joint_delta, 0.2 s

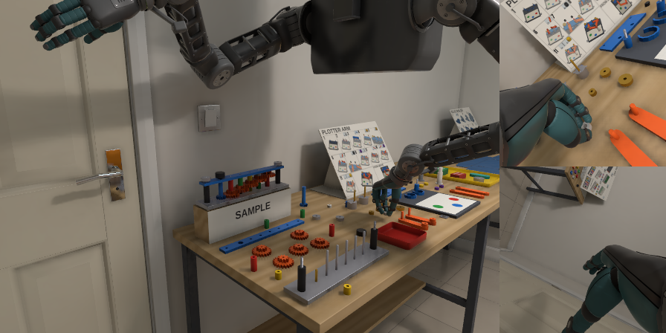R joints 63 11 -46 79 0 -80 -29, 744 -135 534, 53 -72 -44, 75 64 -15, 96, tips 15 -12 123, 21 106 124, 4 106 125, -13 107 122. L joints -29 41 -74 112 6 -35 -41, -114 33 33, 0 0 -100, 33 94 0, 8, tips 15 -34 124, 24 -57 126, 6 -58 125, -10 -40 62. Torso joints 634. Base. Camera 923 579 451, -62 -75 -23, -77 64 -2

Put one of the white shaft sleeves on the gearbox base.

R501499500499500500499500 L512530515566536459487492t501494498i499505499m500502499r500500497 B500500500
